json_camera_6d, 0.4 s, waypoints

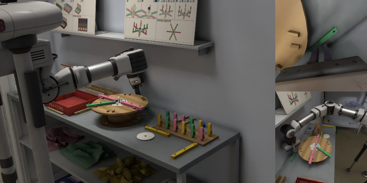R 7 33 1831, 24 91 34, -18 -30 94, 16. Base. Camera 642, -7 -95 -31
{"arm": {"position": [0.007, 0.033, 1.831], "rotation": [-0.954, 0.286, -0.092, -0.180, -0.298, 0.937], "gripper": 0.016}, "base": [0.000, 0.000, 0.000]}

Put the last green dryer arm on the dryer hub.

{"arm": {"position": [0.010, 0.050, 1.837], "rotation": [-0.954, 0.287, -0.091, -0.180, -0.299, 0.937], "gripper": 0.016}, "base": [0.000, 0.000, 0.000]}
